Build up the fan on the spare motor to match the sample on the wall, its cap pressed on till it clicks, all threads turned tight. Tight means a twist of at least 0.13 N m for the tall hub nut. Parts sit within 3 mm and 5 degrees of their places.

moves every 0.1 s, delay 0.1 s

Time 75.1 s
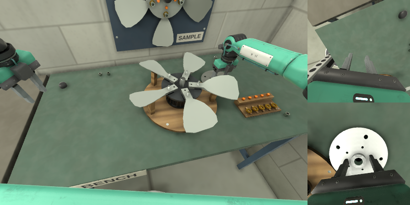C550 R588633404500600500595500530049e615562315 L404583329500600500531500595040e338547265 E503550

R500499499500500500460
R500499499500500500490
R500499499500500500490
R500499499500500500490
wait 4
R500492499
R501483499
R505468502
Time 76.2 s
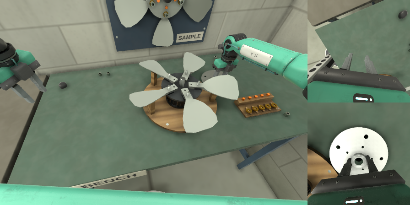C550 R588631404500600499595500530045e615561315 L404583329500600500531500595040e338546265 E503550

R508456503
R506448502
R502446499e498475501
R499446498e497473500
R497447496
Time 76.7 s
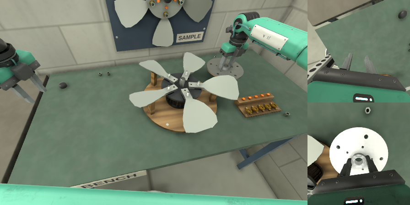C550 R590607405500600500595500530045e616549314 L404583329500600500531500595040e338547265 E503550

R487457487500502500500
R476467477500505500500
R468481468500506500500
R464489465500507501500
R462495463500507501500
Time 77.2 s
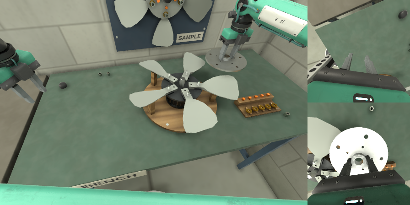C550 R578593394500600500598500522045e621542310 L404583329500600500531500595040e338547265 E503550

R461496463500507500500
R462495463499507500500
R461495463499508501500
R461495463500508501500
R464496465500507500500
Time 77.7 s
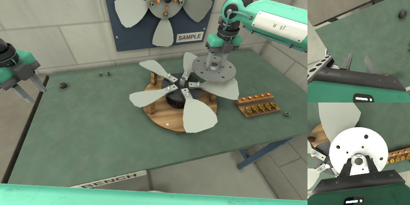C550 R558592375500600500600500508045e624541308 L404583329500600500531500595040e338547265 E503550

R477500477
R491505491
R499507499
R501504500e499500501
R501500499e498497501
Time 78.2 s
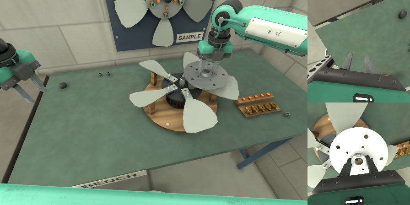C550 R552594370500600500600500505045e623541308 L404583329500600500531500595040e338547265 E503550

hold
hold
hold
hold
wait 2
R486497498
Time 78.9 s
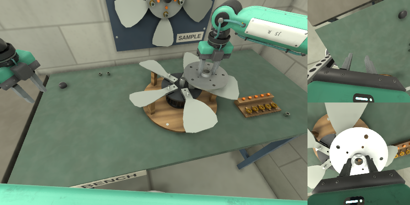C550 R552594370500600500600500505045e623540308 L404583329500600500531500595040e338546265 E503550

R471498497
R461498497
R462497497500501500500
R463497497
R466498496
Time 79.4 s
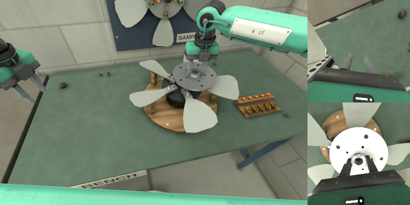C550 R536594369500600500600500504045e612540316 L404583329500600500531500595040e338546265 E503550

R479500497
R493501498
R501502499
R502502499
R501507499
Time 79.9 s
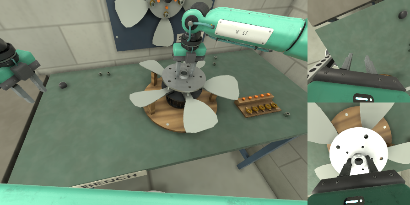C550 R528596369500600500600500504045e608540319 L404583329500600500531500595040e338546265 E503550

R501511498
R501510498
R501506499
R501505499
R501506498
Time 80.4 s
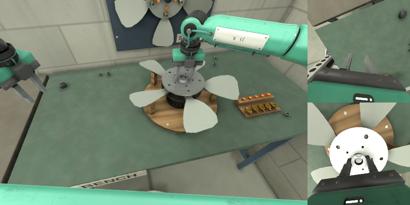C550 R529601369500600500600500504045e608543319 L404583329500600500531500595040e338547265 E503550

R501507498
R501507499
R501504499
hold
hold
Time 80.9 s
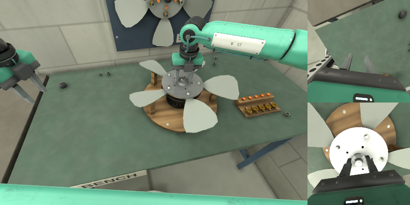C550 R529605369500600500600500504045e608545319 L404583329500600500531500595040e338547265 E503550

R501501499500500500513
hold
hold
hold
R501495498
R501486498
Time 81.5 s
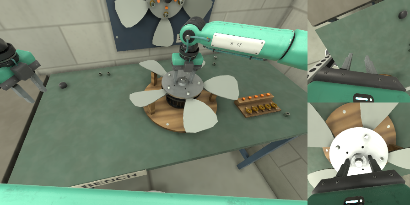C550 R529605369500600500600500504058e608545319 L404583330500600500531500595040e338547265 E503550

R508476498501497500467
R521472497501490500500
R535477496500484501500e524491484
R547488495499478500500e531497479
R554497494500475500500e535503475
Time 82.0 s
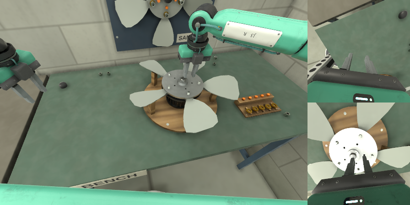C550 R539595368500600500598500520025e618541313 L404583330500600500531500595040e339547265 E503550

R555500494500474500500e535506473
R555501495500475500500e532507473
R553501494500475500500e529506473
R554501494500474500500
R555500494500474500500
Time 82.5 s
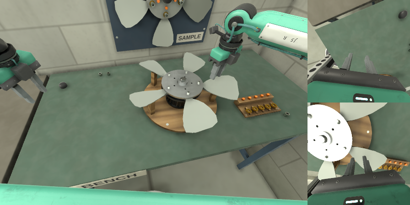C550 R566595366500600500578500562025e635544297 L404584330500600500531500595040e338547265 E503550

R554502494500474500500
R553505495500474500500
R551512495500476500500
R546523496500479499500
R537534496500482499500e511512483
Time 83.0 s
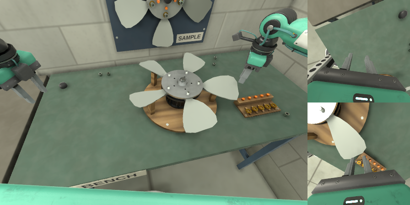C550 R594599363499600500544500590025e646549283 L404584330500600500531500595040e338547265 E503550

R528543497501486500500e507513489
R518539497501491500500e505511492
R508525498
R501512499
R500505500
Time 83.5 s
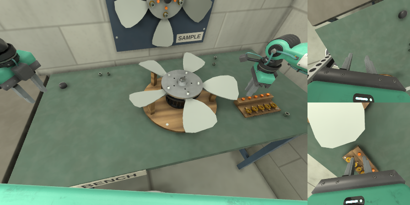C550 R604617362500600500527500596025e648554279 L404583330500600500531500595040e338547265 E503550

R500502499
hold
hold
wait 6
R499499500
hold
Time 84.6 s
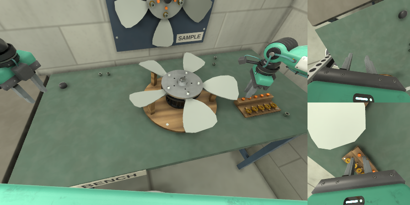C550 R604618362500600500527500596025e648554279 L404583330500600500531500595040e338547266 E503550

hold
hold
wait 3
R501512499500500500497
R502524500
R502527500
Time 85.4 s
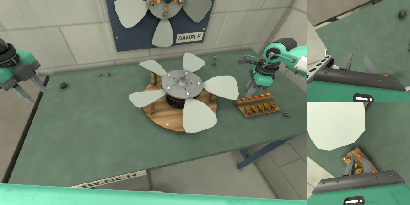C550 R604621363500600500527500596022e648556280 L404583330500600500531500595040e338547266 E503550

R501520499
R500511499
hold
R500502499
R500502499500500500478
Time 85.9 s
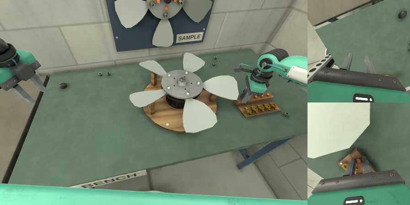C550 R605628363500600500527500596022e647558280 L404583330500600500531500595040e338547266 E503550

hold
hold
hold
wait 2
R500490499
R499477499
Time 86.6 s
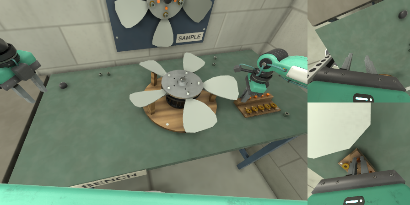C550 R605628363500600500527500596012e647557280 L404583330500600500531500595040e338547266 E503550

R496461499
R492452499
R486447500e495482508
R482449501e493481511
R477452501e491480513
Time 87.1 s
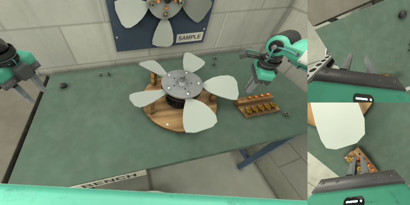C550 R600606363500600501527499596012e646550282 L404583330500600500531500595040e338546266 E503550

R473457501e489485516
R463471501e484489523
R454486502e480492528
R448496504e477493530
R447498504
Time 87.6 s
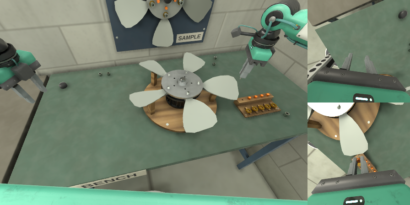C550 R582591365500600500527500596012e639543293 L404583330500600500531500595040e338547266 E503550

R447499503
R448499503
R447500503
R448501503
R450505503
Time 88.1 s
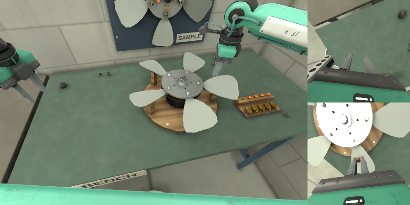C550 R554591367500600500527500596012e624541308 L404583330500600500531500595040e338546266 E503550

R457509503e469500524
R474511501
R491511499
R501508498
R502504499
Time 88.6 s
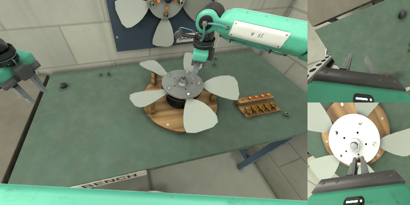C550 R539596368500600500527500596012e617543314 L404583329500600500531500595040e339547265 E503550

R501501499
hold
hold
hold
hold
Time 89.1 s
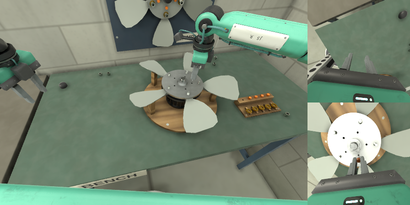C550 R539597368500600500527500596012e616543314 L404583330500600500531500595040e338547265 E503550

hold
hold
R502499499
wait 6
R500504499499500500500
R500509498
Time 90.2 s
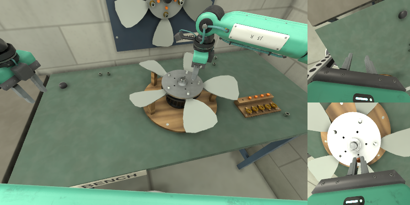C550 R539597368500600500527500596012e617543314 L404583330500600500531500595040e338547265 E503550

R500512498
R501511498
R501513499
R501515499
R501511499
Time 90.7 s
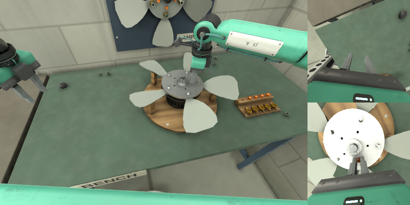C550 R539605368500600499527501596012e616547314 L404583330500600500531500595040e338547265 E503550

hold
hold
R501500499500500500510
R501500499500500500507
hold
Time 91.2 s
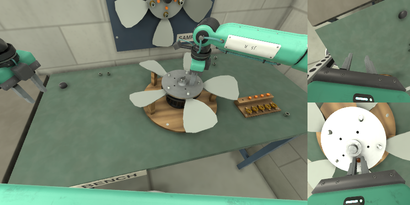C550 R539605368500600500527500596022e617547315 L404583330500600500531500595040e338547265 E503550

hold
R501496499
R501487499
R510479498
R527474497
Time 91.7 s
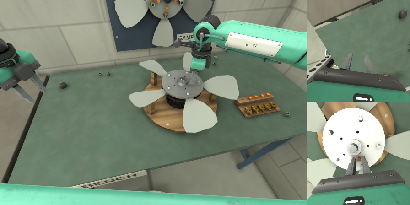C550 R540601368500600500527500596019e617545313 L404583329500600500531500595040e339547265 E503550

R544479497500500500503
R554489497e531497474
R559497496e532500471
R559499496e531504470
R559500496500500500500e528504470
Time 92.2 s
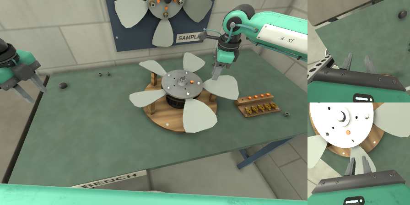C550 R567596367500600500527500596022e633544300 L404583330500600500531500595040e338547265 E503550

R558501497
R557505497500500500503
R556512497
R553521497
R548530497
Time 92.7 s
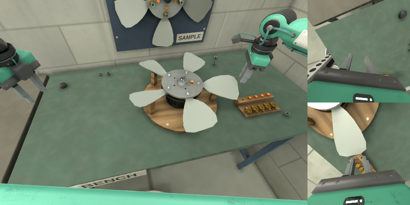C550 R596601365500600499527501596025e644548285 L404583330500600500531500595040e338547266 E503550

R543537497
R540541497501500500500e509512485
R530533498
R515517498
R503503499
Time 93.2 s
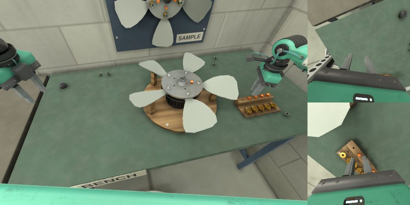C550 R613618364499600500527500596025e648554278 L404583330500600500531500595040e338547266 E503550

hold
hold
hold
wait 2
R499499499
R498499500
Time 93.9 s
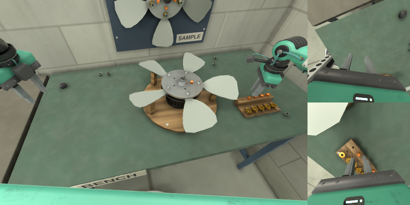C550 R613618365500600500527500596025e649554278 L404583330500600500531500595040e338547266 E503550

hold
hold
hold
R500512499500500500497
R499523499
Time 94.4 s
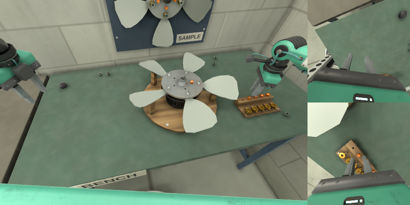C550 R613618365500600500527500596025e648555278 L404583330500600500531500595040e338547266 E503550

R500526499
R500519499
R500511499
R500504499
hold
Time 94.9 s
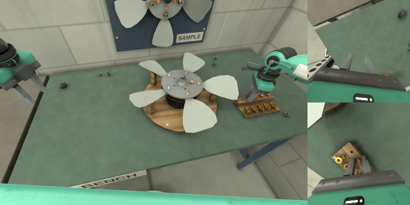C550 R612628365500600500527500596021e648557279 L404583330500600500531500595040e338547266 E503550

hold
R500501499500500500478
hold
hold
hold
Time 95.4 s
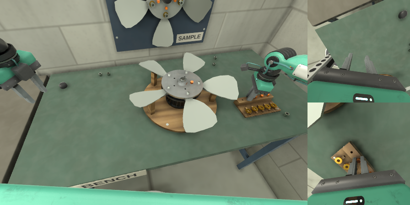C550 R612628365500600500527500596012e648558279 L404583330500600500531500595040e338547266 E503550

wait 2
R500489498
R499476499
R493461500
R485454501500501500500
R476452501e493483512
R471455502e491483515
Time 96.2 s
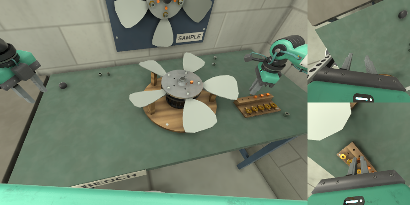C550 R608612365500600500528500596012e647552280 L404583330500600500531500595040e338547266 E503550

R469456503500501500500e489484517
R467459503e487484519
R461468503500501500500
R454478504500501500500
R449490505499502500500
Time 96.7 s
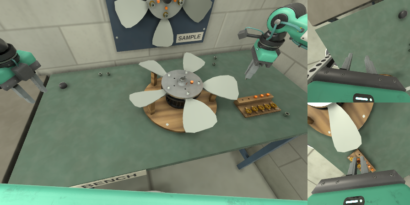C550 R590593367500600500529500596012e641545290 L404583330500600500531500595040e338547266 E503550

R448495506500502500500
R447498506500502500500
R447498505e471492529
R447498505500502500500e469494529
R447498505e467494528
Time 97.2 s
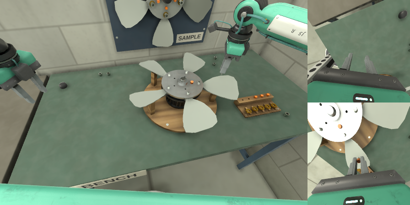C550 R563590371500600500532500595012e627541305 L404583330500600500531500595040e338547265 E503550

R447499506500502501500
R449498506
R448498505500502500500
R449500505501502500500
R451507505
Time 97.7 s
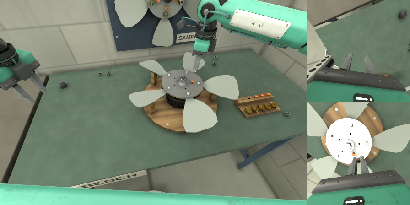C550 R535590374500600499536501593012e608539319 L404583330500600500531500595040e338546265 E503550

R457513504501501501500
R474514502
R492511500
R502507499500500500500
R503504499
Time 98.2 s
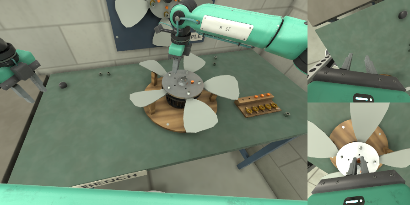C550 R521596376500600500537500593012e599542323 L404583329500600500531500595040e339546265 E503550

hold
hold
hold
hold
hold
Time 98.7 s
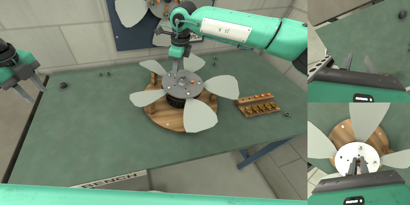C550 R521597376500600500537500593012e599542324 L404583329500600500531500595040e338546265 E503550

hold
R501499498
R502499498
hold
hold
hold
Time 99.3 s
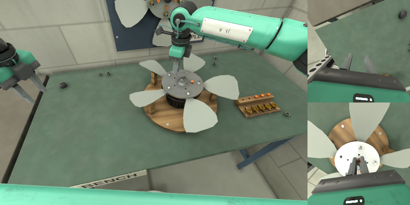C550 R521597376500600500537500593012e599542323 L404583329500600500531500595040e339546265 E503550

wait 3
R501504499
R500510500
R500512500
R501512499
R501513499
R501515499
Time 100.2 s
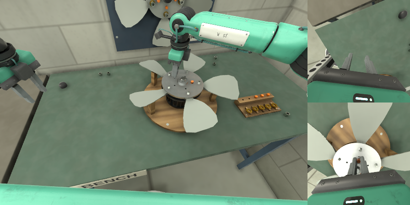C550 R521602376500600500537500593012e599545324 L404583329500600500531500595040e339546265 E503550

R501510499
hold
hold
hold
R501500499500500501510
R501500499500500501507
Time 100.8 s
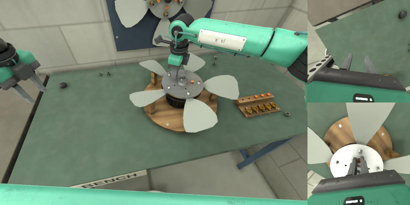C550 R521605376500600500537500593012e599547324 L404583330500600500531500595040e339547265 E503550

hold
hold
R501499499
R501491499
R503482498500500500504
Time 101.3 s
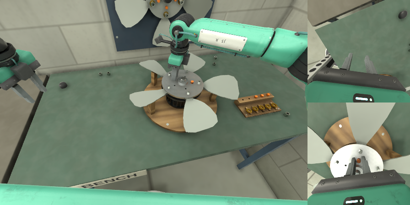C550 R521604376500600500537500593019e599546324 L404583329500600500531500595040e339546265 E503550

R516475497
R530474496
R544481495e531490483
R550492494
R554498494
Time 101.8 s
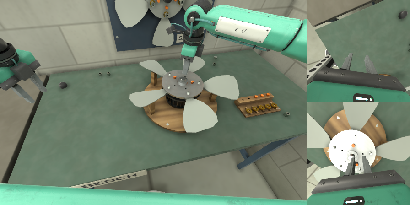C550 R537595375500600500537500593023e612542317 L404583329500600500531500595040e338546265 E503550

R554500494500500500503
R554500493
R554500493
R554500493
R554500494e526502475
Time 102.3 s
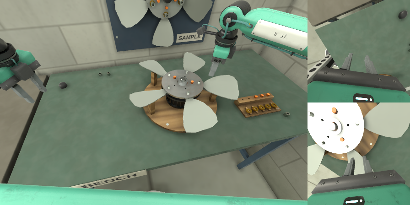C550 R564595372499600500537500593026e629544303 L404583330500600500531500595040e338547265 E503550

R554500494e525502474
R553501494e523503474
R553505494e520505476
R552509494e518507477
R550516494e516508478
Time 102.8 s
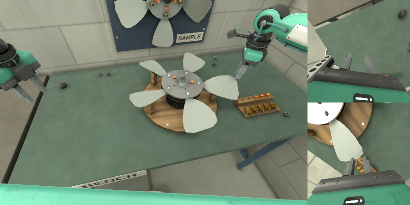C550 R592598369500600500537500593026e642546289 L404583330500600500531500595040e338547265 E503550

R548522495
R544527495
R542531495
R541534495
R538531496
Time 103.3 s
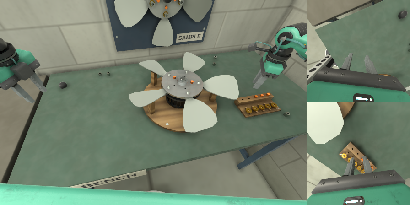C550 R615612367500600500537501593026e648552279 L404583330500600500531500595040e338546266 E503550

R525520497
R509507498
hold
hold
hold
